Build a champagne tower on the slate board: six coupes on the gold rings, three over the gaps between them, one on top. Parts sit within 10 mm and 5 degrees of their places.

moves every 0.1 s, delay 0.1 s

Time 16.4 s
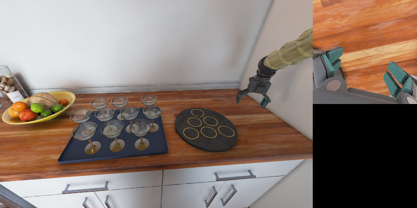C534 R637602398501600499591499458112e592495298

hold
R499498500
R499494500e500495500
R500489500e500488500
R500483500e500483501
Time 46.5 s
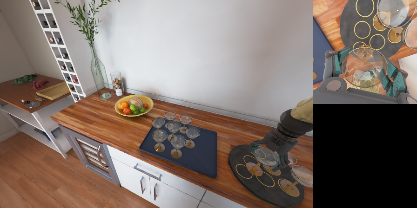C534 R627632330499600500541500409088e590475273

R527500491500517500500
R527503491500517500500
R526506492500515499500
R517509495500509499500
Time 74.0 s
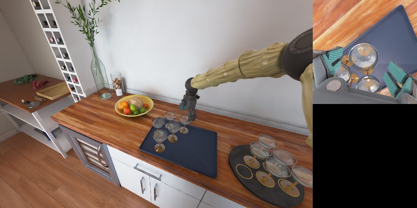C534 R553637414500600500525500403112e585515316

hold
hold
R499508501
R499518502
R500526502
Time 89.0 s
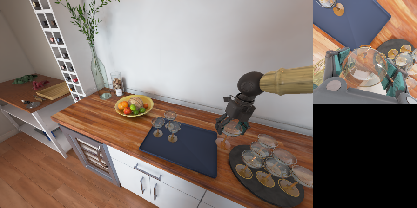C534 R588606349499600500600501498088e643500253

R553496484e524512463
R553497483e522514464
R552497483e520514464
R552496484e518515466
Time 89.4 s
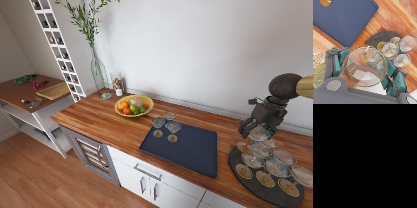C534 R611605341499600500600501498088e655506236

R552496484e516516467
R553496484e515516467
R552497483e514517469
R551497484e512516472
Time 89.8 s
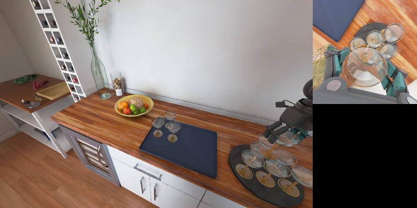C534 R633603334499600500600501498088e662513221

R544499486e509514478
R535501490e507512483
R522505494
R512507497
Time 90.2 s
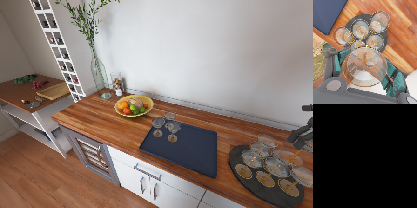C534 R652603328499600500600501498088e667520211

hold
R500500500500500499500
hold
hold
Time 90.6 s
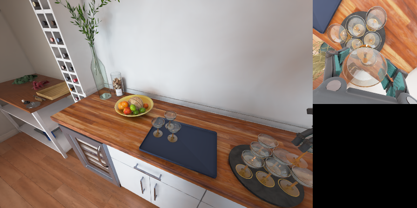C534 R656606327500600500600500498088e667522210

R498506501
R497513502
R498519502
R499520501e504508504
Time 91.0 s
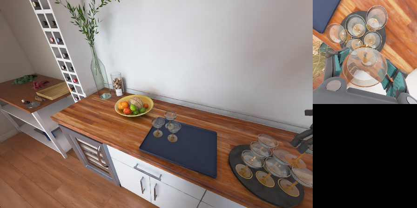C534 R655608327500600500600500498088e668522211

R499515500
R499509500
R499505500
R498503500500501500524
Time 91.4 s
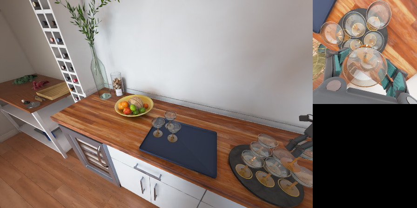C534 R655616327500600500600500498088e669524212

hold
R499501500
hold
hold
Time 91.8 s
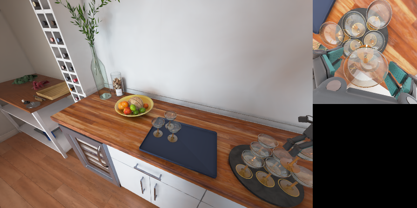C534 R655617327500600500600500497112e669524213

hold
R499491500
R499482500
R495473502
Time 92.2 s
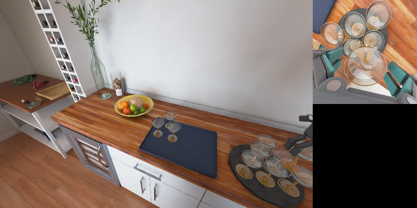C534 R655614327500600500600500497112e669524212

R490467505500499500500e494489500
R481468510500498499500e493487507
R472477515500497500500
R462488520500496500500
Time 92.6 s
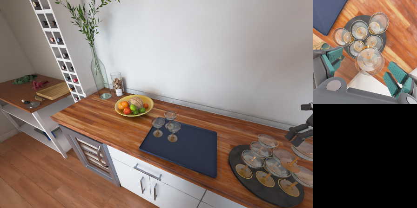C534 R649602330500600500600500499112e666519213

R456497524500495500500e487484532
R453504525500495500500e487487537
R453509525500495501500e487490538
R453513524500494501500e486491540
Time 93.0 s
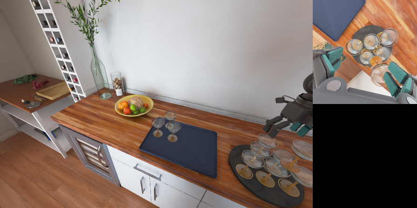C534 R631601340501600500600499506112e661512226

R453514525500494500500e486493541
R454514525501494500500e485495541
R454515525501494501500e483496541
R453515525501495501500e481498541
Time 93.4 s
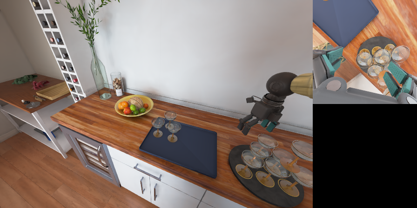C534 R611607351501600500599499515112e654508244

R454514525500495501500e480500541
R454514525500494501500e479501542
R454515525501494500500e478502541
R453514525501494500500e476503541
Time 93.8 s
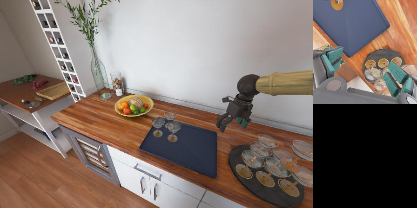C534 R589614363501600500597500524112e642507267

R453514524501494500500e474505540
R454514525501494501500e473506539
R455514525501495501500e473508538
R455514524500495500500e471509538
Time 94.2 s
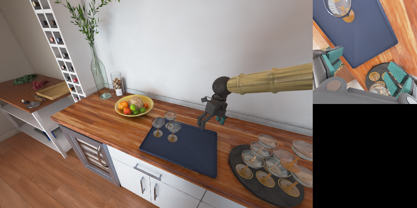C534 R571620373500600500595500532112e633509281

R454515524500494500500e470511537
R454515525501494501500e470512535
R455515525501495501500e469513534
R455515524501495500500e468515533
